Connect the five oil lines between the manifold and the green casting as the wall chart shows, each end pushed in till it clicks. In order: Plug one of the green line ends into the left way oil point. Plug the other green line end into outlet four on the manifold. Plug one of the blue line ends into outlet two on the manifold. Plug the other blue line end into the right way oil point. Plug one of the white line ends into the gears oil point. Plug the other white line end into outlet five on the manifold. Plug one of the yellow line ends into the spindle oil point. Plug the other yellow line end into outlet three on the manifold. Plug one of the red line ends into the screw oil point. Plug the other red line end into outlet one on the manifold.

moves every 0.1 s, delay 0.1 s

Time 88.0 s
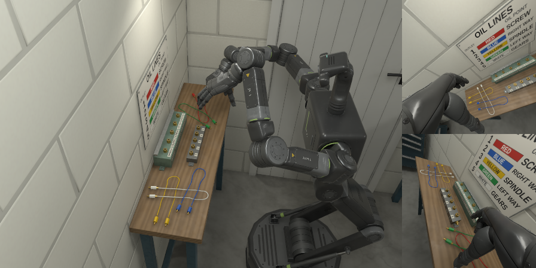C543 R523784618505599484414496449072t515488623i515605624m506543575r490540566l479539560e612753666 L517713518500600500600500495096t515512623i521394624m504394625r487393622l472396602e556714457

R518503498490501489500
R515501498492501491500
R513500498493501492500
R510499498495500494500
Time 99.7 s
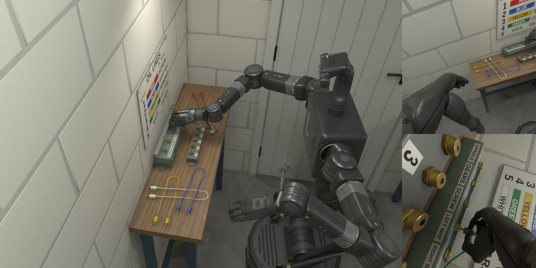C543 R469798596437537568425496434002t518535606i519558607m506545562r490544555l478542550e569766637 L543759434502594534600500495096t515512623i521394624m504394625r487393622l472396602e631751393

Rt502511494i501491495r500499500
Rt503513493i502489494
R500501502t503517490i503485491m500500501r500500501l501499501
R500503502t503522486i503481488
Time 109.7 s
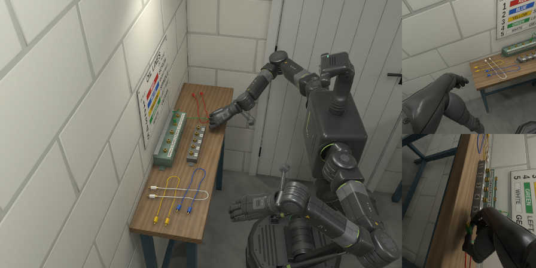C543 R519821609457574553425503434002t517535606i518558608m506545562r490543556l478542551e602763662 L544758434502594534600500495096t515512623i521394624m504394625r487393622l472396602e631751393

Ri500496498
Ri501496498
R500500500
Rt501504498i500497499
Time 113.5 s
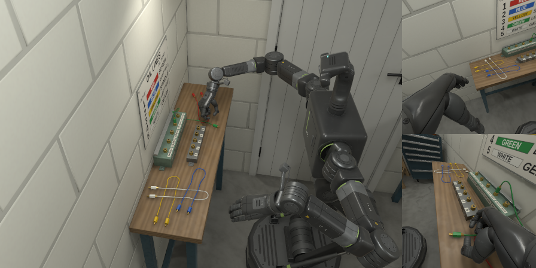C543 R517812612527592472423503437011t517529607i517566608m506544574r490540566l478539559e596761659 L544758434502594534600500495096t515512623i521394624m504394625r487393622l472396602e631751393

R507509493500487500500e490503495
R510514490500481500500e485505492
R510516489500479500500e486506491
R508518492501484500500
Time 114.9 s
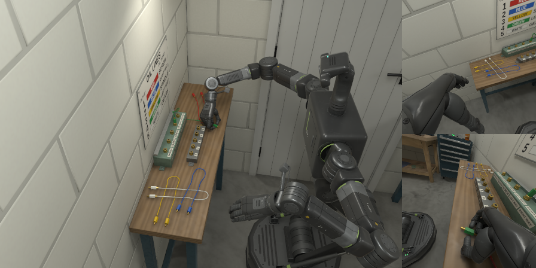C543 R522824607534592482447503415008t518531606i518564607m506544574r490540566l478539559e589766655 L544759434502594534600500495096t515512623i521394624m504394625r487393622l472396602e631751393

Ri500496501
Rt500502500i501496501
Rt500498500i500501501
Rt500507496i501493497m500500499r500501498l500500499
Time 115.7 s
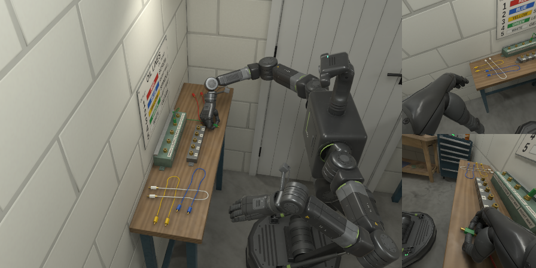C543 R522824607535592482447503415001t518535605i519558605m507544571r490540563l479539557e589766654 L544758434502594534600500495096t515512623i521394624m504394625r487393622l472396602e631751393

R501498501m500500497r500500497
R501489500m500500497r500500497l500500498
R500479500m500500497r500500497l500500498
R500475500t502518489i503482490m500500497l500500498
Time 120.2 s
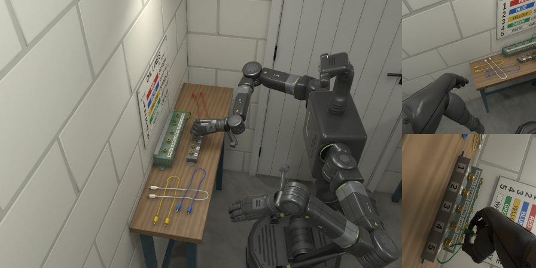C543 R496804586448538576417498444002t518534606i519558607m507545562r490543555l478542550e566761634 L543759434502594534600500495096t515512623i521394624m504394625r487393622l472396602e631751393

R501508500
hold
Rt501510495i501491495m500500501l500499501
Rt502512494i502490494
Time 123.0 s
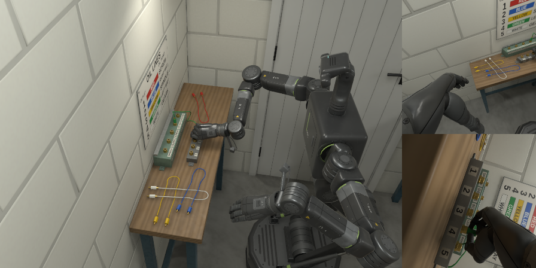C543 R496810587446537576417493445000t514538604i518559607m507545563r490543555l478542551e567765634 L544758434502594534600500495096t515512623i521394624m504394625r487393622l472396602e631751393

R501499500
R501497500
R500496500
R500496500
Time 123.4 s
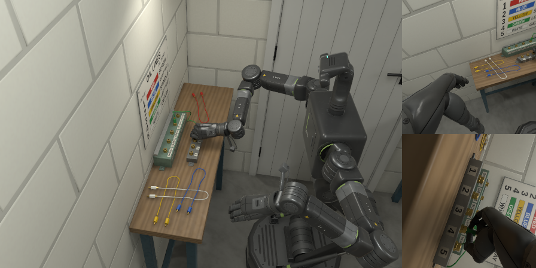C543 R496809587447538576417495445000t516537605i519558607m507545563r490543555l478542551e566765634 L543759434502594534600500495096t515512623i521394624m504394625r487393622l472396602e631751393

Rt504520487i504479486
Rt504521486i505478485
R501497500t504522485i505478484
Rt503517490i503482489
Rt501506497i501493497
Rt500499500i501500500
Rt500499500i500501500
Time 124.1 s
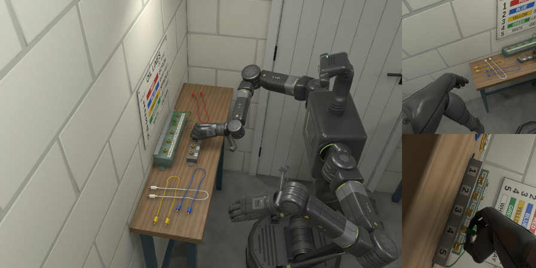C543 R496809586447537576417495444002t516535605i519559608m507545563r490543555l478542551e566764634 L543759434502594534600500495096t515512623i521394624m504394625r487393622l472396602e631751393

Rt500499499i500502499
Rt499498500
Rt499494500i499505499m500499502r500499501l500499501
Rt500493501i499506500m500499505r500497503
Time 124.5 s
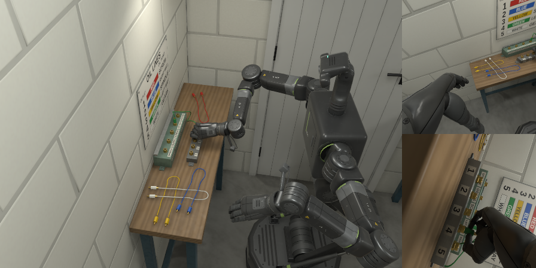C543 R496808586447537576417495444005t516533605i519561608m507545563r490543555l478541551e566764634 L543759434502594534600500495096t515512623i521394624m504394625r487393622l472396602e631751393

Rt501496501i499504500m500498507r500499505l501498505
Rm500499507r500499504l501499504
R501499500m500500506r500499507
R506495492r500499505l501500502
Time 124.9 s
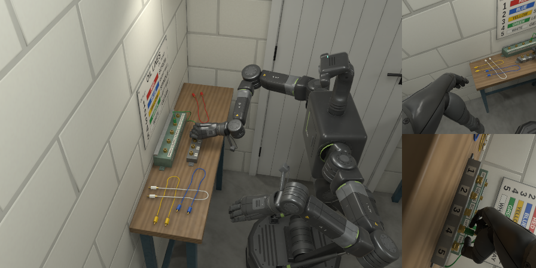C543 R496808586447537576417495444011t517528606i517566608m507543572r490540562l478540555e566764634 L543759434502594534600500495096t515512623i521394624m504394625r487393622l472396602e631751393

R512488484r500500504
R515475479l500500502
R515465480r500500501l500500502e491484490
R513466484m500500501e492482491
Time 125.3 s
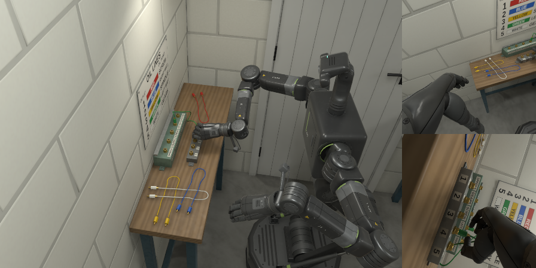C543 R501801579447537576417495444012t517528606i517566608m507543574r490540565l478539557e563761630 L543759434502594534600500495096t515512623i521394624m504394625r487393622l472396602e631751393

R509474490l500500502
R505486495
hold
hold
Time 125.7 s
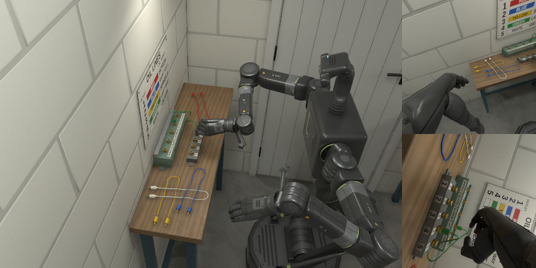C543 R504792575447538576417495444012t517528606i517566608m507543574r490540566l478539560e562758628 L543759434502594534600500495096t515512623i521394624m504394625r487393622l472396602e631751393

Rl501500500
B501501500
B505507504
B512519511
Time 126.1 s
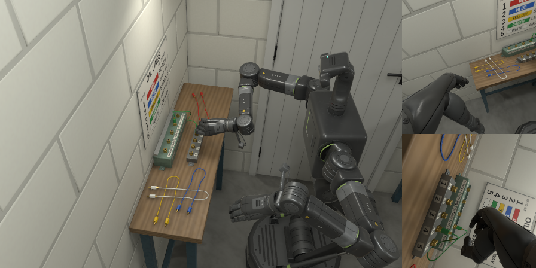C543 R503792573446538575418495444012t517528606i517566608m507543574r490540566l479539560e560758627 L544758433501594534600500495096t515512623i521394624m504394625r487393622l472396602e631751392

B521531518
B527541523
B531547526
B531547526
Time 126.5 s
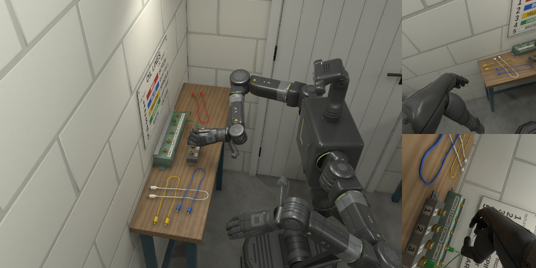C543 R489792549442537572421495439012t517528606i517566608m507543574r490540566l479539560e543758605 L538759411500594534600500502096t515512623i521394624m504394625r487393622l472396602e629751376

B527542524
B521533520
B513520512
B506508505
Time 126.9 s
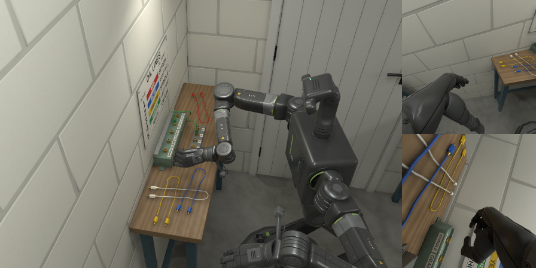C543 R478792525438537569425496434012t517528606i517566608m507543574r490540566l479539560e529758586 L535759390498594535600500507096t515512623i521394624m504394625r487393622l472396602e628751362

hold
hold
hold
hold
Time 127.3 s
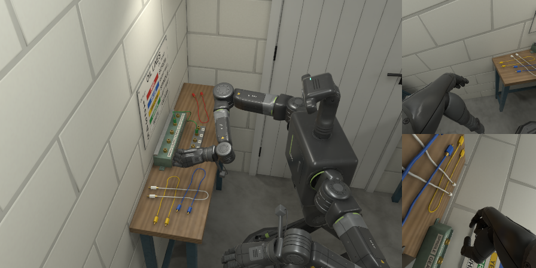C543 R478792527438538568425495434012t517528606i517566608m507543574r490540566l479539560e528758586 L535758392497594534600500507096t515512623i521394624m504394625r487393622l472396602e627751362

hold
hold
hold
hold
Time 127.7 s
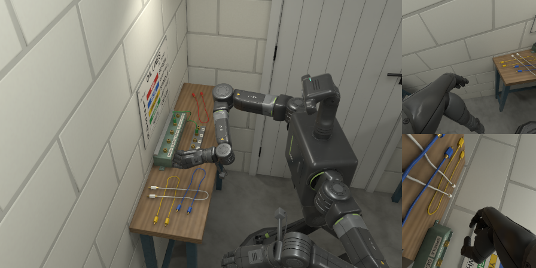C543 R478792525438537569425495434012t517528606i517566608m507543574r490540566l479539560e528758586 L535759391498594534600500507096t515512623i521394624m504394625r487393622l472396602e627751361

hold
R501499500499500500500
R502500495494503498500
R503500490488506497500
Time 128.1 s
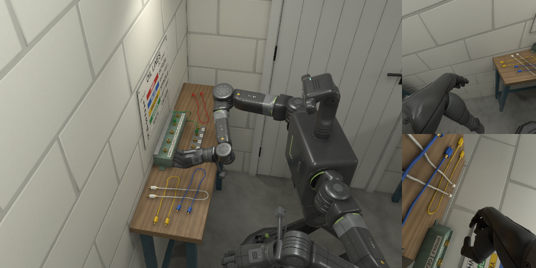C543 R479792524440543568423493437012t517528606i517566608m507543574r490540566l479539560e528758585 L535759391498594534600500507096t515512623i521394624m504394625r487393622l472396602e627751361

R504501483481509495500
R506501479475512493500
R507502477472513492500e496515482
R508502477471514492500e497515483
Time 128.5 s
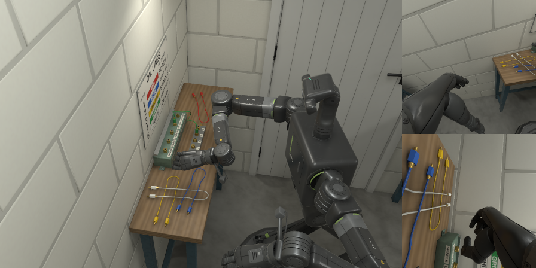C543 R481794516454567559414483453012t517528606i517566608m507543574r490540566l479539560e526764578 L535759391498594534600500507096t515512623i521394624m504394625r487393622l472396602e627751361

R507502478471514493500e498517484
R508502477471514492500e500520485
R508503478471514492500e501520487
R507503478471513493500
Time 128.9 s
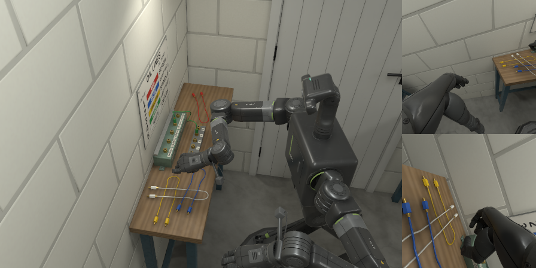C543 R485796505473591532404479480012t517528606i517566608m507543574r490540566l479539560e526772572 L535758391497594534600500507096t515512623i521394624m504394625r487393622l472396602e627751361

R507504478471513493500
R508504479471514492500
R509506479471514492500
R508509479472514492500
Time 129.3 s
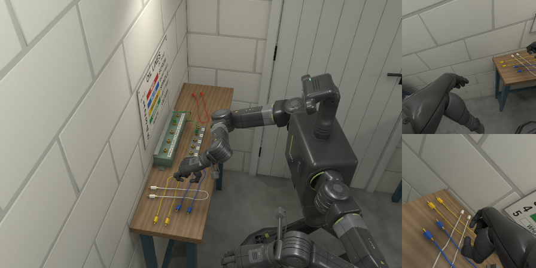C543 R489799494487599495401488508012t517528606i517566608m507543574r490540566l479539560e529783568 L535759391498594534600500507096t515512623i521394624m504394625r487393622l472396602e627751361

R508516480473513493500e513530495
R508524482475511494500e517531499
R506527489483508496500e516527502
R503525495492504498500
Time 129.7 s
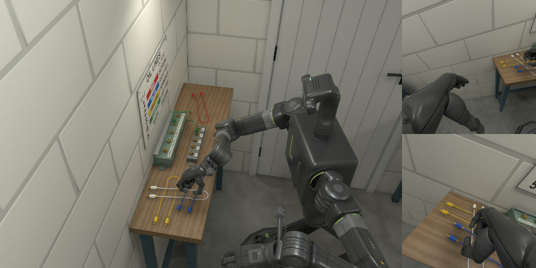C543 R492809485493592462404503526012t517528606i517566608m507543574r490540566l479539560e535795567 L535759391498594534600500507096t515512623i521394624m504394625r487393622l472396602e627751361

R500516499
R500506500499500500500
hold
hold
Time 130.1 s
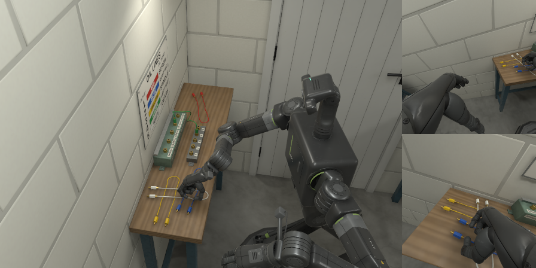C543 R492812484493592461404504527012t517528606i517566608m507543574r490540566l479539560e537798568 L535759391498594534600500507096t515512623i521394624m504394625r487393622l472396602e627751361

R500509493500502500500
R499518485500503500500
R499522484500503500500
R499520490501503500500
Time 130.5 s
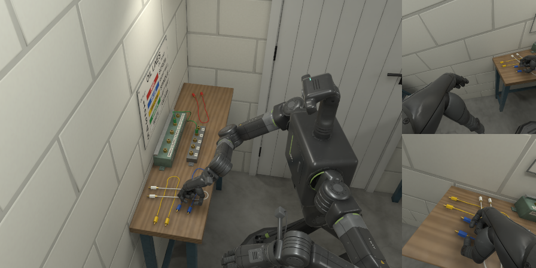C543 R492818479492592462405504530012t517528606i517566608m507543574r490540566l479539560e538800563 L535759391498594534600500507096t515512623i521394624m504394625r487393622l472396602e627751361

R500518496
R501514500
R501507502
Ri500500501
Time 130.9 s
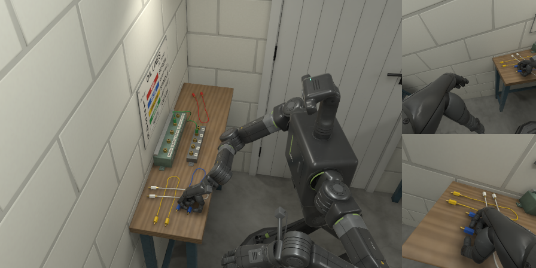C543 R492824478491592462405503531011t517528606i518566607m507543574r490540566l479539560e539803562 L535758391497594534600500507096t515512623i521394624m504394625r487393622l472396602e627751361

R500503501
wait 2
Rt500503500i499498501
Rt500505500i500496501
hold
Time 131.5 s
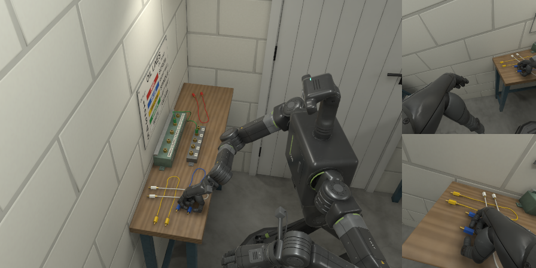C543 R491824478490592462405503532008t517530606i518564607m507543574r490540566l479539560e539803562 L535759391497594534600500507096t515512623i521394624m504394625r487393622l472396602e627751361

Ri500496501
Rt500502500i500496501
Ri500496501
Rt500498500i500500501
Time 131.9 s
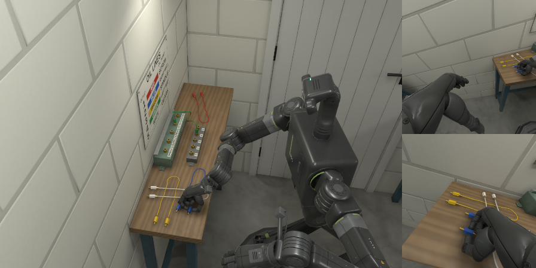C543 R491823478490592462405503532004t517533607i518560608m507543574r490540566l479539560e539803562 L535759391497594534600500507096t515512623i521394624m504394625r487393622l472396602e627751361

Rt501507496i502492496m500500498r500500499l500500499
Rt502517490i503484490m500500497r500500497l500500497
Rt503523485i504480486m500500497
Rt503522487i503482488m500500497r500500497l501500497
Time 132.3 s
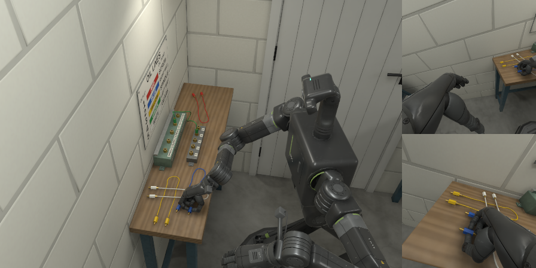C543 R492824478491592462405503531001t518535605i520558606m507543572r490540564l479540558e539803562 L535759391497594534600500507096t515512623i521394624m504394625r487393622l472396602e627751361

R500504502t503523487i503480488m500500497r500500497
Rm500500497r500500497l500500498
R500498502t503522486m500500497r500500497l500500498e497496501
R500488503m500500497r500500497l500500498
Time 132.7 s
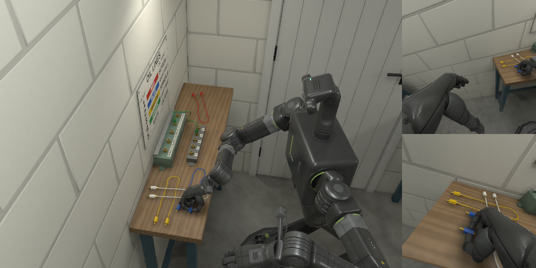C543 R492824478490592462405503531000t518536605i519558606m507543568r490540560l479540555e539802562 L535758391497594534600500507096t515512623i521394624m504394625r487393622l472396602e627751361

R499478502
R500475501t503519488i504482489m500500497r500501498l500501498
R501484500t502514492i503486492m500500497r500501497l500501498
Rt501510495i502490495l500501498
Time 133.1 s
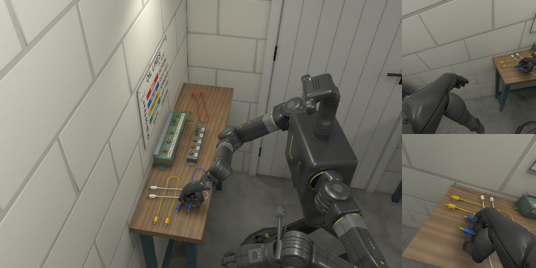C543 R492816478491592462405504531000t518536606i518558607m507544564r491541557l479540552e537799561 L535759391498594534600500507096t515512623i521394624m504394625r487393622l472396602e627751361

R500498501t501509495i502491495m500501498r499501499
Rr499502500l500501499
hold
hold
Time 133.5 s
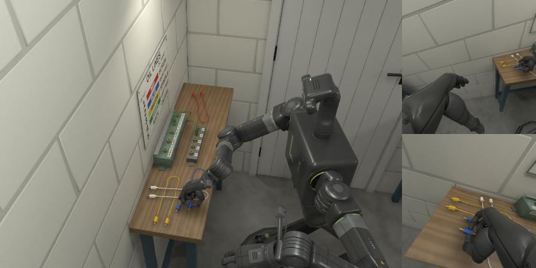C543 R492815478491592462405504531001t518535606i519558607m507544562r490542556l478542551e536799561 L535759391498594534600500507096t515512623i521394624m504394625r487393622l472396602e627751361

R500486503500499501500
R500472506502497503500t502509495i501492496m500501500
R500465516507490508500e489479515
R501466527512484514500i501493497e491476531
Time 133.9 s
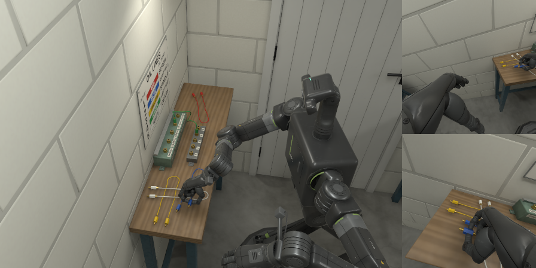C543 R492806481488593466403497525002t518534606i519558607m507545562r490542556l478542551e534794563 L535759391498594534600500507096t515512623i521394624m504394625r487393622l472396602e627751361

R502475534514480518500t501509496e498479543
R502485536515478519500e505484549
R502492537515477519500t501509495e512485553
R502494537515478519500t501509496e518485555
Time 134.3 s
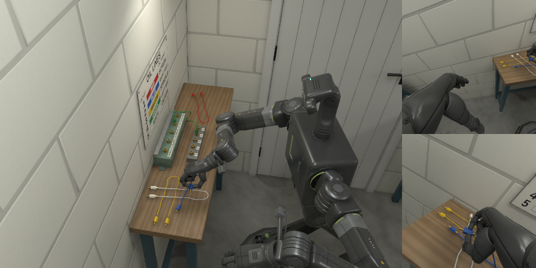C543 R492799496471594480405469491002t518534606i519558607m507545562r490542556l478542551e535787584 L535759391498594534600500507096t515512623i521394624m504394625r487393622l472396602e627751361

R502495537515478519500t501511495i501492496e524483555
R502496536515478519500t502513493i502490494
R501496537515478519500t502514492i502488494
R501496538515477519500t503516490i502487492
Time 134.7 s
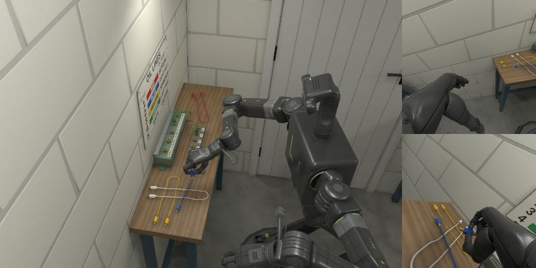C543 R492797510452587487423452458002t518535606i520558607m507545562r490542556l478542551e548779607 L535758391497594534600500507096t515512623i521394624m504394625r487393622l472396602e627751361

R502496537515477519500t503517490i501485491
R502495538515477519500t503518489i501484490
R501496538515478519500
R500496538515478519500
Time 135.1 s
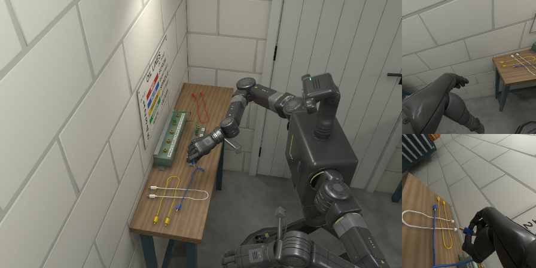C543 R492794528432572487461449423001t518535606i519557607m507545562r490542556l478542551e566768624 L535758391497594534600500507096t515512623i521394624m504394625r487393622l472396602e628751361

R500497536514478518500
R500497534513479517500
R499497529511482515500
R499496523508486512500
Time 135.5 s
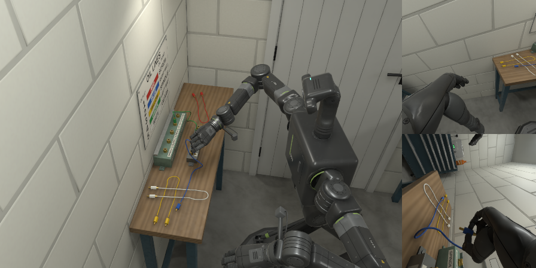C543 R492793540421558479494459409001t518535606i519558607m507545562r490542556l478542551e579757631 L535758391497594534600500507096t515512623i521394624m504394625r487393622l472396602e628751361

R499497519507489510500t502516491i502486492r500501499
R499499517508490509500t502513493i502488494
R499500522510487511500t502509495i501492496m500500499l500501499
R499500530512482514500t501507496i499494497
